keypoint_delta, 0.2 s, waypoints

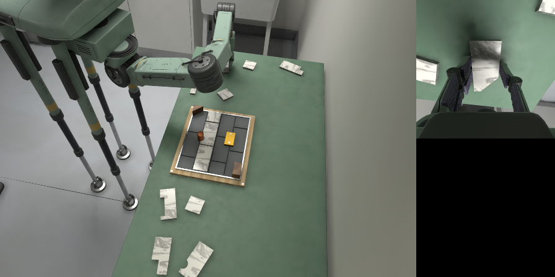R 69 918 1100, 0 100 0, -100 0 5, 49. Base. Camera 942, 0 80 59, 100 0 0

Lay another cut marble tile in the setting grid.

R499477499491500500509500500 B500500500
